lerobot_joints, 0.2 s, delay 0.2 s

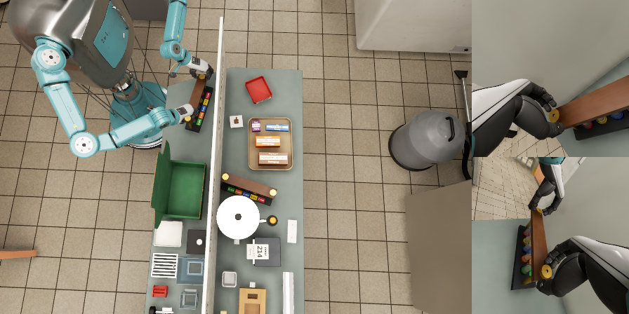R joints 54 55 -71 101 71 -44 -9, 465 -207 139, 0 -1 -100, 62 78 0, 35, tips 15 22 124, 24 71 125, 7 72 125. L joints 72 10 -98 91 32 -87 104, 476 6 140, 0 -1 -100, -97 -26 0, 34, tips 15 -22 124, 24 -71 126, 7 -71 126. Torso joints 408. Base. Camera 792 -668 1504, -5 24 -97, 97 23 0
{"right_j1.pos": 54.3, "right_j2.pos": 54.7, "right_j3.pos": -71.4, "right_j4.pos": 101.5, "right_j5.pos": 70.6, "right_j6.pos": -44.1, "right_j7.pos": -8.7, "right_grip.pos": 36, "right_thumb_x.pos": 15.1, "right_thumb_y.pos": 21.8, "right_thumb_z.pos": 124.3, "right_index_x.pos": 23.9, "right_index_y.pos": 71.1, "right_index_z.pos": 125.5, "right_middle_x.pos": 6.8, "right_middle_y.pos": 71.6, "right_middle_z.pos": 125.0, "left_j1.pos": 72.3, "left_j2.pos": 9.7, "left_j3.pos": -97.9, "left_j4.pos": 91.5, "left_j5.pos": 32.3, "left_j6.pos": -87.5, "left_j7.pos": 104.5, "left_grip.pos": 35, "left_thumb_x.pos": 15.0, "left_thumb_y.pos": -22.4, "left_thumb_z.pos": 124.4, "left_index_x.pos": 24.0, "left_index_y.pos": -71.4, "left_index_z.pos": 125.6, "left_middle_x.pos": 6.6, "left_middle_y.pos": -70.9, "left_middle_z.pos": 125.7, "t1.pos": 408.2, "forward.pos": 0.0, "left.pos": 0.0, "turn_left.pos": 0.0}

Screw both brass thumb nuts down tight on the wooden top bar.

{"right_j1.pos": 58.4, "right_j2.pos": 48.0, "right_j3.pos": -70.5, "right_j4.pos": 85.3, "right_j5.pos": 99.4, "right_j6.pos": -58.1, "right_j7.pos": -59.1, "right_grip.pos": 36, "right_thumb_x.pos": 14.9, "right_thumb_y.pos": 21.9, "right_thumb_z.pos": 124.3, "right_index_x.pos": 23.9, "right_index_y.pos": 71.8, "right_index_z.pos": 125.5, "right_middle_x.pos": 6.8, "right_middle_y.pos": 71.7, "right_middle_z.pos": 124.9, "left_j1.pos": 69.7, "left_j2.pos": -1.8, "left_j3.pos": -93.4, "left_j4.pos": 74.7, "left_j5.pos": 37.8, "left_j6.pos": -103.7, "left_j7.pos": 125.6, "left_grip.pos": 35, "left_thumb_x.pos": 14.8, "left_thumb_y.pos": -22.5, "left_thumb_z.pos": 124.3, "left_index_x.pos": 24.0, "left_index_y.pos": -71.7, "left_index_z.pos": 125.6, "left_middle_x.pos": 6.7, "left_middle_y.pos": -70.8, "left_middle_z.pos": 125.8, "t1.pos": 408.0, "forward.pos": 0.0, "left.pos": 0.0, "turn_left.pos": 0.0}
